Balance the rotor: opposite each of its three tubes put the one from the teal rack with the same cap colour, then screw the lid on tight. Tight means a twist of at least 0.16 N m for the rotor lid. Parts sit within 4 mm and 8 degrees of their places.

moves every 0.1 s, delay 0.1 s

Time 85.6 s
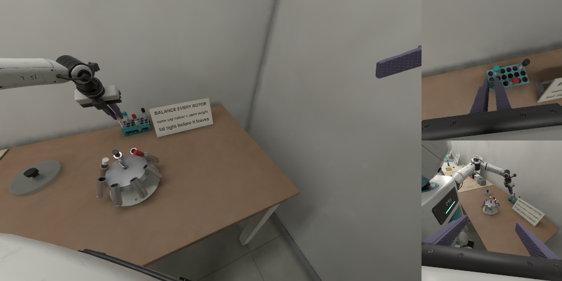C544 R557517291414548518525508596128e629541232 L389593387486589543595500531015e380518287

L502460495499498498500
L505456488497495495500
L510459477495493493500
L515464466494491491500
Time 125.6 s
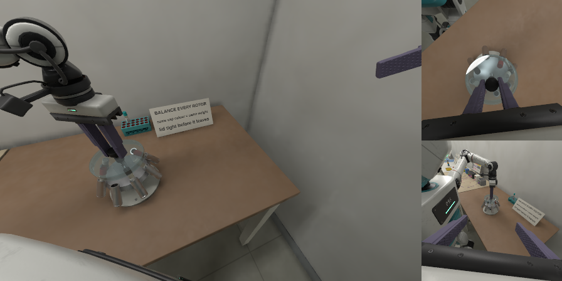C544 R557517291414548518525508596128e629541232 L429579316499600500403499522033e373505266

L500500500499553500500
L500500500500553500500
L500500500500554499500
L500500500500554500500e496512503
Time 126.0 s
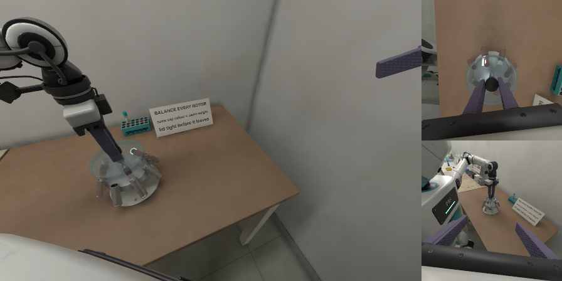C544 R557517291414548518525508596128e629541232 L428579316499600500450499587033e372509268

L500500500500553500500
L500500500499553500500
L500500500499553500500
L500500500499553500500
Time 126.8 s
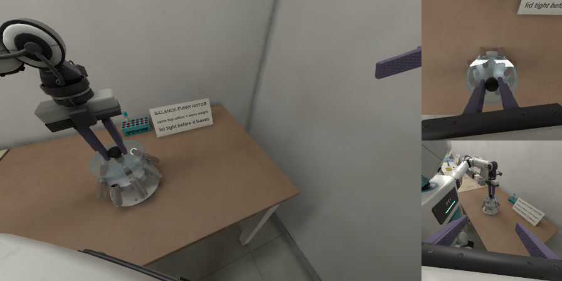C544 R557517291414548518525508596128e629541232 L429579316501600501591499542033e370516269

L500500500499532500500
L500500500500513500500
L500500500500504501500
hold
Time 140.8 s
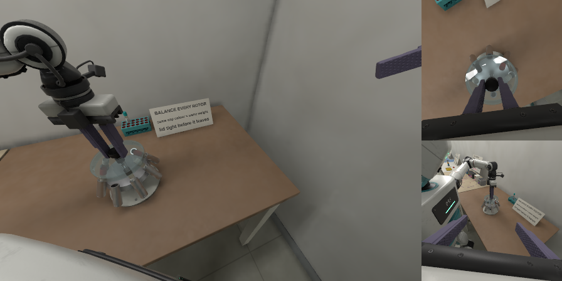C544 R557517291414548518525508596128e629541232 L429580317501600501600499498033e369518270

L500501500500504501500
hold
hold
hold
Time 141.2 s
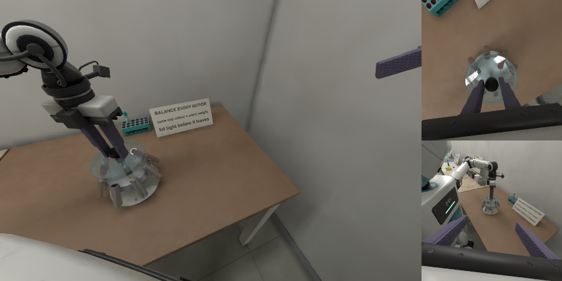C544 R557517291414548518525508596128e629541232 L429580316500600500600500491044e369517270

hold
hold
L500500500500478500500
L500500500500457500500
L500499500500451500500
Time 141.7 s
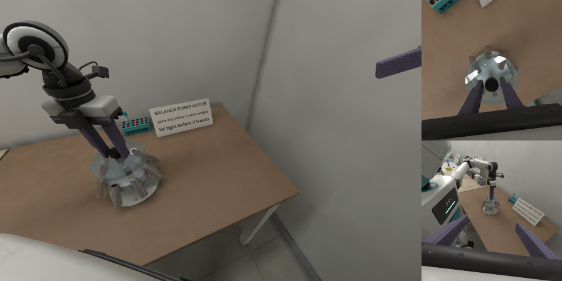C544 R557517291414548518525508596128e629541232 L429580316500600500600500506044e370517270

L500499500500450500500e500500500
L500500500501450500500
L500501500501450500500
L500500500500450500500
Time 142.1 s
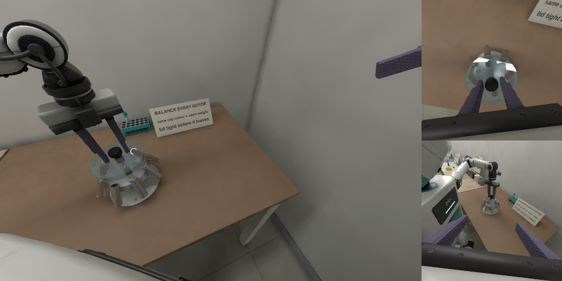C544 R557517291414548518525508596128e629541232 L429580316500600500568500573044e370516270

L500500500500450499500
L500500500500450500500
L500500500500450500500
L500500500501450500500
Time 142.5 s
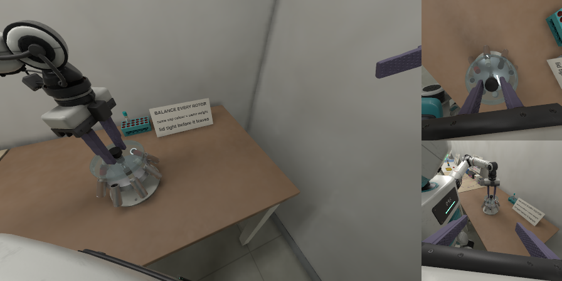C544 R557517291414548518525508596128e629541232 L429580316500600500497500600044e371513269

L500500500500450500500
L500500500500451500500e502495499
L500500500501454500482
L500499500501470500500
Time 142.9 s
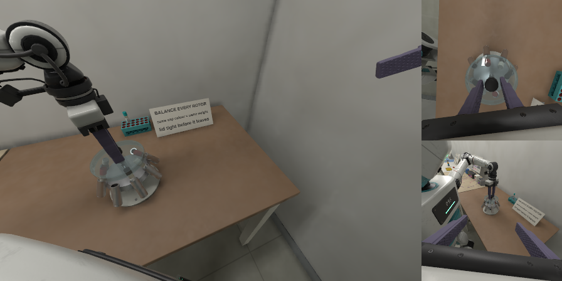C544 R557517291414548518525508596128e629541232 L428580316499600500428500570044e372509268

L500499500500487500500
hold
hold
L500501500500500500500
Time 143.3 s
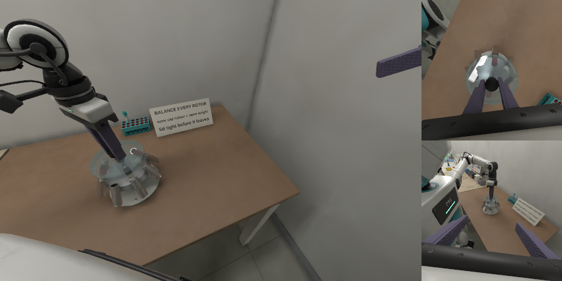C544 R557517291414548518525508596128e629541232 L429579316499600500411499546033e372508268

hold
L500501500500500500504
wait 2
L500501500500521500500
L500501500500543500500
L500501500500550500500
L500501500500550500500
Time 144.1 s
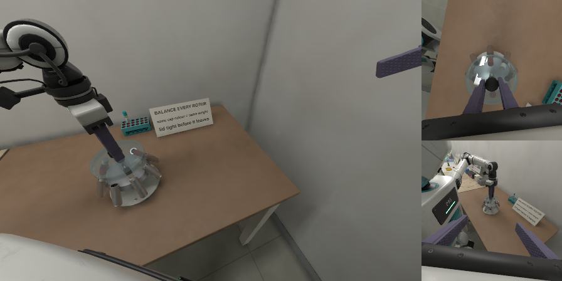C544 R557517291414548518525508596128e629541232 L429579316499600500431499572033e372510268

L500501500500550500500
L500501500500549500500
L500501500500549500500e498509503
L500501500500550500500
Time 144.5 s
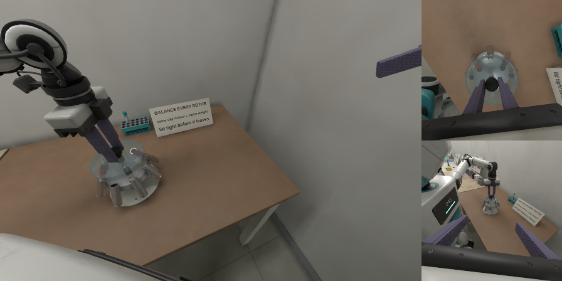C544 R557517291414548518525508596128e629541232 L429580316500600501501499600033e370513268

L500501500500550500500
L500501500500550500500
L500501500500550501500
L500501500500549501500
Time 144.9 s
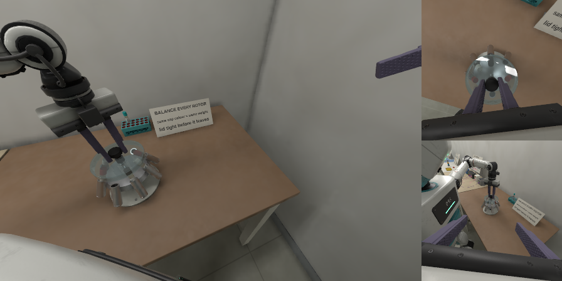C544 R557517291414548518525508596128e629541232 L429580316500600501571499571033e370516269

L500501500499549500500e500505503
L500501500499547500511
L500501500500531501500
L500501500500512501500
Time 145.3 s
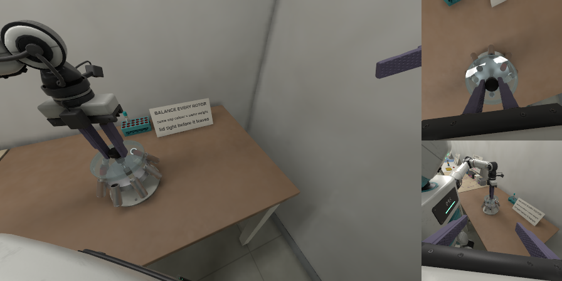C544 R557517291414548518525508596128e629541232 L429580316501600500600499503033e369518270

L500500500500503500500
hold
hold
hold
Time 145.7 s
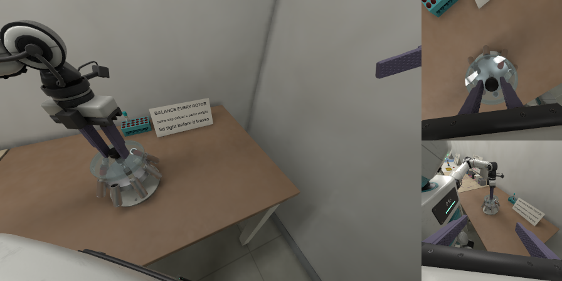C544 R557517291414548518525508596128e629541232 L429580316501600500600499492044e369518270

hold
L500500500500479500500
L500500500500457500500
L500500500500450500500
L500500500500450500500e501498500
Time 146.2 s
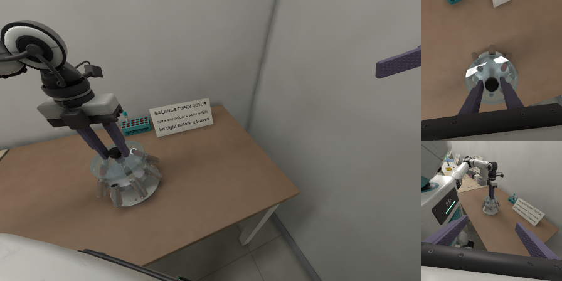C544 R557517291414548518525508596128e629541232 L429580316500600501597499524044e370517269

L500500500500450500500
L500500500500450500500
L500500500500450500500
L500500500500450500500
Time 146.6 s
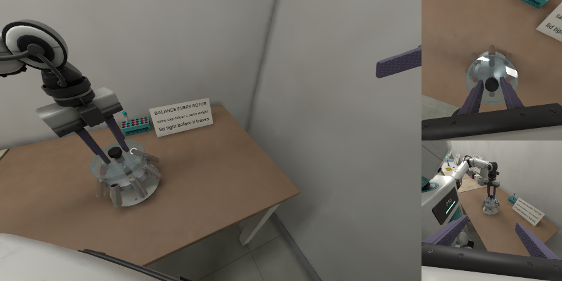C544 R557517291414548518525508596128e629541232 L429580316500600500552500585044e370515269

L500500500500450500500e501497500
L500500501501450500500
L500500500501450500500
L500500500500450500500
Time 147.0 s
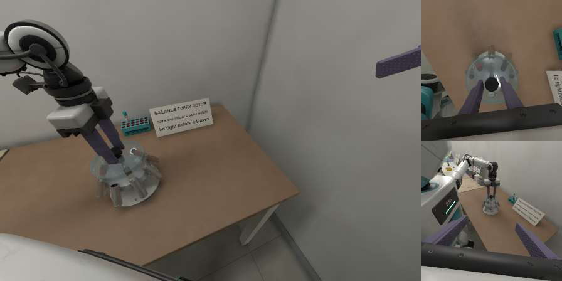C544 R557517291414548518525508596128e629541232 L429580317499600500478500597044e371512269

L500500500500450499500
L500500500501453500482
L500500500500469500500
L500500500500487500500
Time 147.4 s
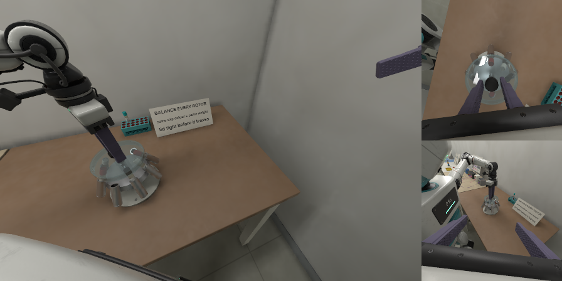C544 R557517291414548518525508596128e629541232 L429580316499600500417499555044e372509268

hold
hold
hold
hold
L500500500500521500504
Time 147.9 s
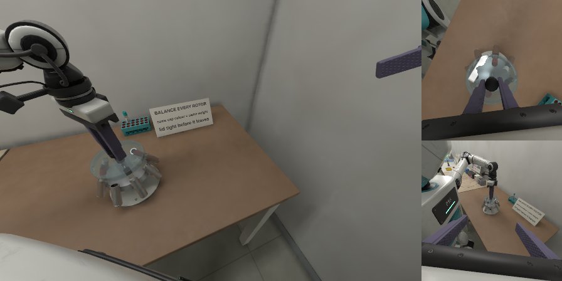C544 R557517291414548518525508596128e629541232 L429580316500600500411500545033e372508268

L500500500500542500500
L500500500500549500500e497511503
L500500500500549500500
L500500500500549500500
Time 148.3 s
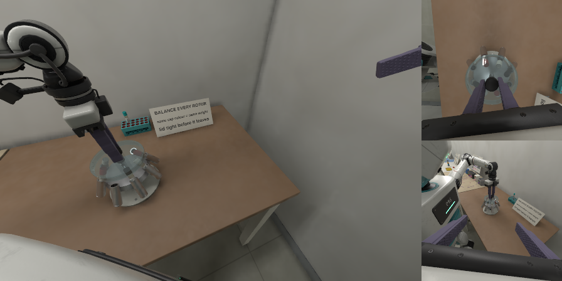C544 R557517291414548518525508596128e629541232 L429580316500600500453500588033e371511268

L500500500500549500500
L500500500500550500500
L500500500500550500500
L500500500500549500500
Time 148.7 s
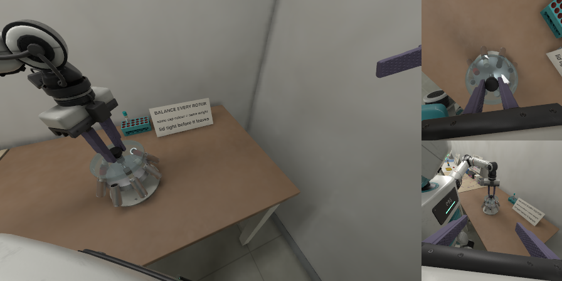C544 R557517291414548518525508596128e629541232 L429580316500600501528499596033e370514269

L500500500500549500500
L500500500500549500500e499507503
L500500500500548500500
L500500501500541500500
